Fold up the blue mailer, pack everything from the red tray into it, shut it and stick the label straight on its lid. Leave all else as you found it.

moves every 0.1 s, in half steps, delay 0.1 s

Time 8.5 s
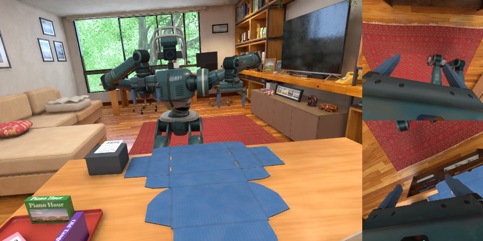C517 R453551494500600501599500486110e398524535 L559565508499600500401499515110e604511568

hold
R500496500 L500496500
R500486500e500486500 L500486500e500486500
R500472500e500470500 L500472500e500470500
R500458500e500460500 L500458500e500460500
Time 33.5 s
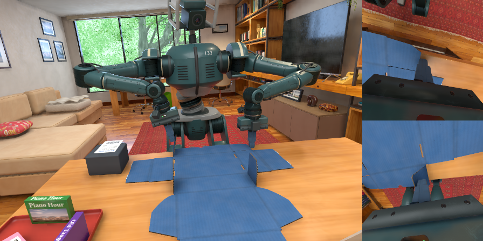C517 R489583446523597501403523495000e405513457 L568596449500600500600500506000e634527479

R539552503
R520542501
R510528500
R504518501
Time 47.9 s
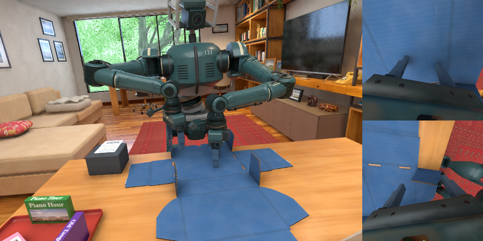C517 R488580436499600510457491590094e418508448 L527595421500600500523499597070e595534451

R498486445500508500500
R499492443499508502500
R499500440497508500500
R499508440497508500500
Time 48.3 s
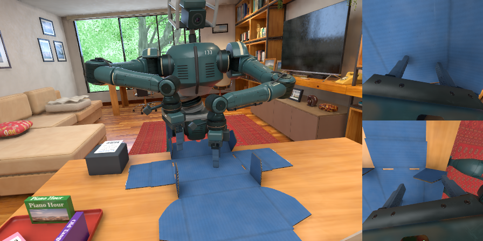C517 R488576426498599513463488592094e421507446 L527595421500600501523499597069e594534451

R498518448497508500500
R500524454497506500500
R500528462498506499500
R499530469
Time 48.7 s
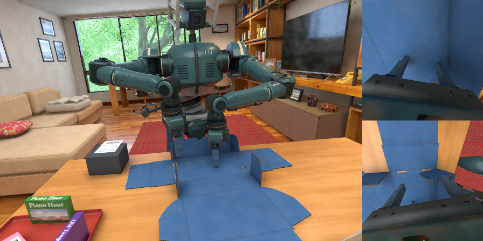C517 R488577415498599514468486594093e426509444 L527595421500600501523499597069e594534451

R499526482497502500500
hold
R497518500
hold
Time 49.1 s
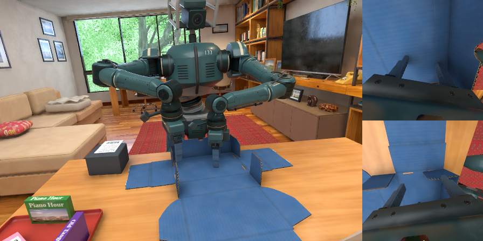C517 R488579411498599515470485594092e427509443 L527595421500600501523499597069e594534451

L500516503
L500490503
L502458501
L501416496
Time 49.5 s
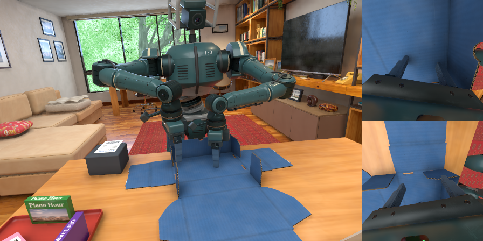C517 R488579411498599514470486594092e427509443 L527593421500600501524499597070e595532451

L501396498
L499408502
L495432509500500500500
L485458532500498500500
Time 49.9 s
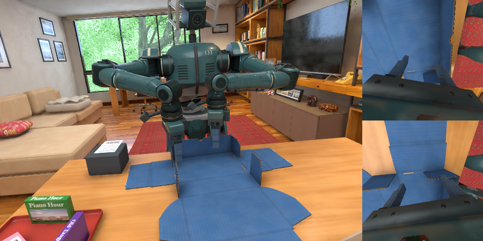C517 R488579411498599514470486594092e427509444 L527573421500600500524500597070e596523449

L479482552500496500500
L476498560500496500500
L477510555
L481532536501498498500
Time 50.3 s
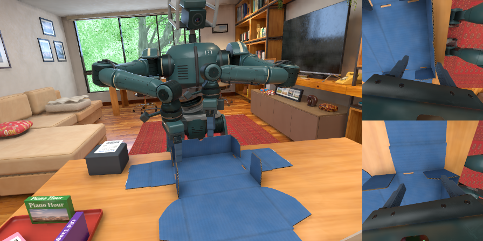C517 R488579411498599514470486594092e427509444 L522569432500600499521501598070e595524448

L490552513
L498568496502500501500
L501578486
L502574478
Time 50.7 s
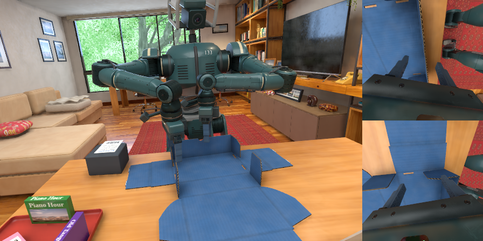C517 R488579411498599514470486594092e427509443 L521582435500600500521500598070e594531450

L501562476
L501546483
L499534494
L498528499
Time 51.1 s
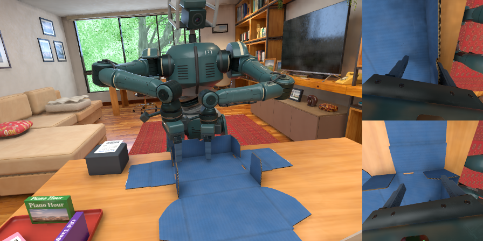C517 R488579411498599514470486594092e427509443 L521593431500600500521500598070e593535451

L500524500
L500522500
L500522500
hold
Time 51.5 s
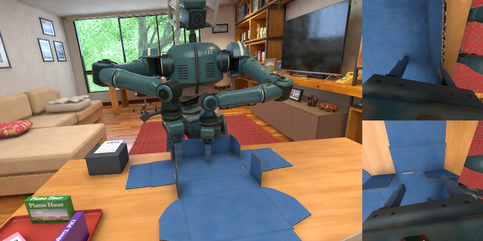C517 R488579411498599514470486594092e427509444 L521596431500600498521502598069e593536452

hold
R497494500
R498470496
R503458477494504498500
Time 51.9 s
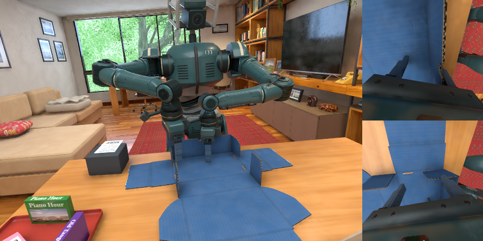C517 R488577412498599514470486594092e427508444 L521596431500600498521502598069e593536452

R505466455494508498500
R508482425491512498500
R510494403487514500500
R510500401487516500500
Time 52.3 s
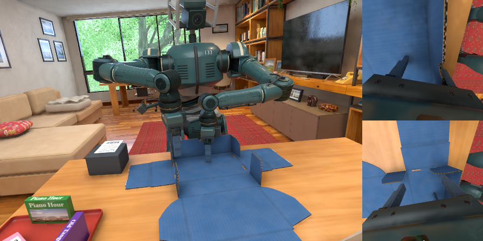C517 R489571402500600509475491596092e430506442 L521596431500600497521502598069e593536452

R508508412488514499500
R507530437492510501500
R503552464494506501500
R501562486
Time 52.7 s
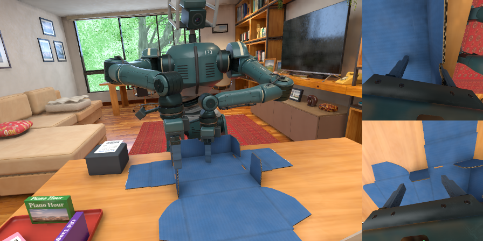C517 R491575384500600501485499599092e442510439 L521596431500600497521502598069e593536452

R498558499
R499536502
hold
hold
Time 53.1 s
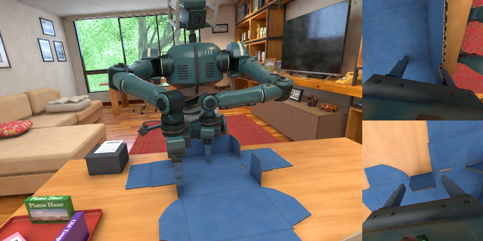C517 R491584383500600500486500599092e443514439 L521596431500600497521502598069e593536452

hold
hold
R498504496
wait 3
R499504504 L500520500510500500500
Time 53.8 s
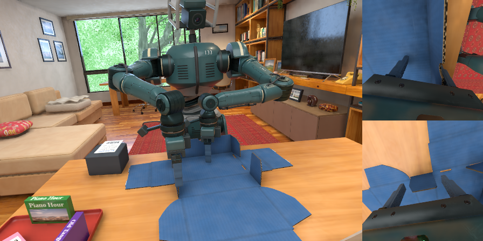C517 R490584383500600500486500599092e443514439 L521596431500600497521502598069e593536452

R497502510 L500518500514500501500
R496498515e482484504 L500518500516500502500
R497494520e482484504 L500518500516500502500e494502498
R496484525503500500500 L500518500517500501500
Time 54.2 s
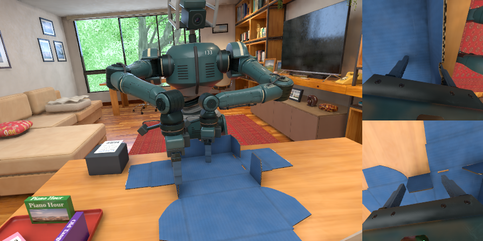C517 R490584386500600500486500599092e440512439 L521595431499600502520499598069e593536452

R495476532507500501497 L500518500516502500500
R493476541 L500518500513502500500
R494480546509500502500
R492490549512500501489
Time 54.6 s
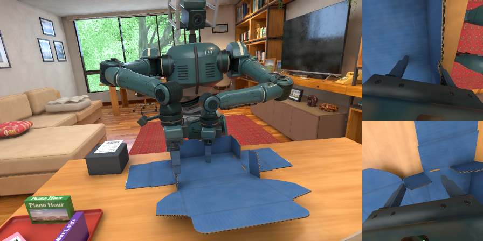C517 R489577393500600500486500599092e433507441 L521595430499600508520493598069e592535451

R492498552512500501476
R491510554
R492520549507500501484
R492530542504500501500
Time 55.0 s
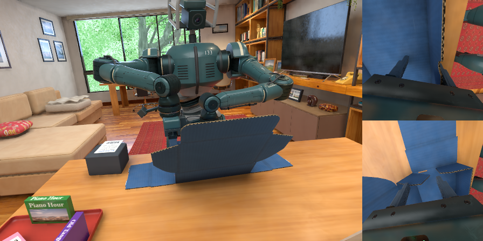C517 R488575403500600503486497599064e427506444 L521595431499600508520493598069e592535451

R493536535502500501500 L500520500
R494536523500500500500
R496534512498500499500
R501530506500500500500
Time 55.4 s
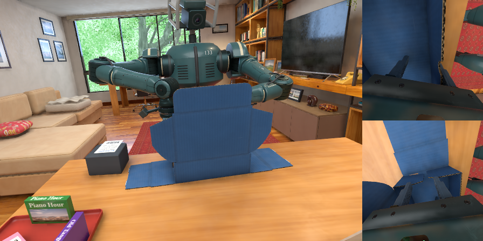C517 R487578410500600501486500599056e422507446 L521595431499600507520493598069e592535451

R505530504502500501500
R503530505503500502503
R499530504504498501500
hold
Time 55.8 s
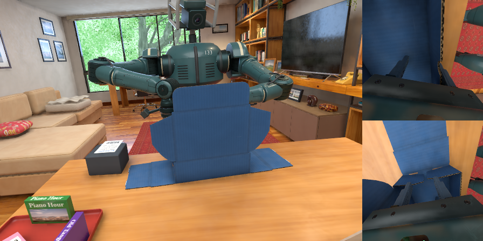C517 R488578410500600498486502599057e423507445 L521595430498600508520493598069e592535451

hold
hold
hold
L502492501
L503460502
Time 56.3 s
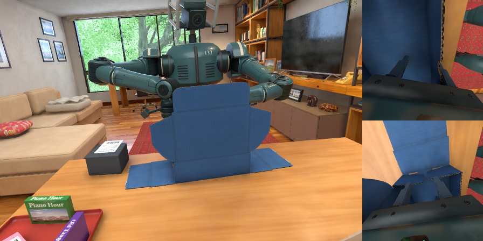C517 R488578410501600498486502599057e423507445 L521594431499600508520492598070e592535451

L503420502
L506400502
L510414500500502500500
L520440498500506500491
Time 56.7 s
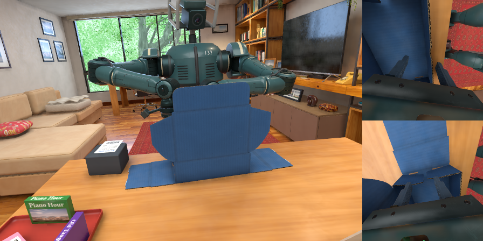C517 R488578410501600498486502599057e423507445 L522579431498599510521490597070e594528449

L542466492498516499500
L564490490496526499484
L588502485494536501500
L606504482493544499486
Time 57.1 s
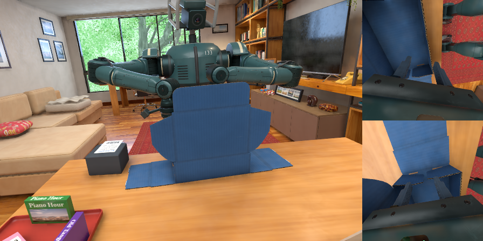C517 R488578410501600498486502599057e423507445 L533571431499600508535493593050e606523453

L612506481493546499500
L612508481493546499493
L612514484494548501500
L609522484496550499505
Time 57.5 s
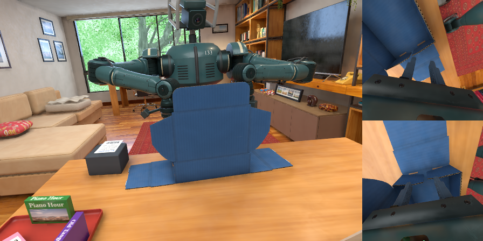C517 R488578410501600498486502599057e423507445 L558572427500600502565498576034e625521466

L608534486498552496500
L603544489501552496508
L601550491501554496500
L599552491501554496504
